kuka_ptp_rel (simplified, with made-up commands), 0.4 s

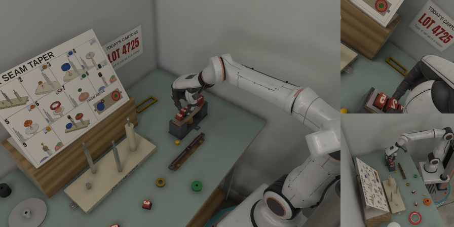R joints 1 -15 115 -4 51 -29, 549 37 121, 0 0 -100, 99 17 0, 7, tips 21 46 176, 22 86 178, 10 63 90, -15 60 80, -31 59 72. Torso joints 252. Camera -52 585 920, 55 -44 -71, -63 -78 -1

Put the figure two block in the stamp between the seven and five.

PTP_REL {A1 -0.02, A2 -0.05, A3 1.18, A4 0.56, A5 -1.33, A6 0.15}
GRIP(0.0)
